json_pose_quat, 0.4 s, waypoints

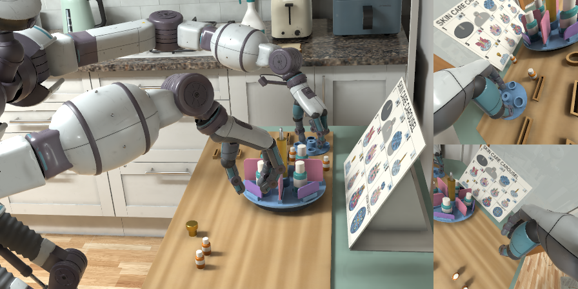R 806 -291 211, 0 0 -100, 95 31 0, 28, tips 22 34 153, 34 82 154, 9 82 154. L 912 291 37, 1 -1 -100, -74 68 -2, 32, tips 21 -22 153, 22 -95 155, 9 -55 93. Base. Camera 963 -1377 821, -18 89 -42, 98 16 -8
{"right": {"position": [0.806, -0.291, 0.211], "rotation": [0.002, -0.586, -0.810, -0.001], "gripper": 0.028, "thumb": [0.022, 0.034, 0.153], "index": [0.034, 0.082, 0.154], "middle": [0.009, 0.082, 0.154]}, "left": {"position": [0.912, 0.291, 0.037], "rotation": [0.004, -0.403, 0.915, -0.008], "gripper": 0.032, "thumb": [0.021, -0.022, 0.153], "index": [0.022, -0.095, 0.155], "middle": [0.009, -0.055, 0.093]}, "base": [0.000, 0.000, 0.000]}

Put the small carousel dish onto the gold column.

{"right": {"position": [0.806, -0.292, 0.211], "thumb": [0.021, 0.034, 0.153]}, "left": {"position": [0.911, 0.290, 0.036], "rotation": [0.005, -0.403, 0.915, -0.008], "gripper": 0.023, "thumb": [0.021, -0.027, 0.153], "index": [0.022, -0.087, 0.155], "middle": [0.009, -0.054, 0.093]}}
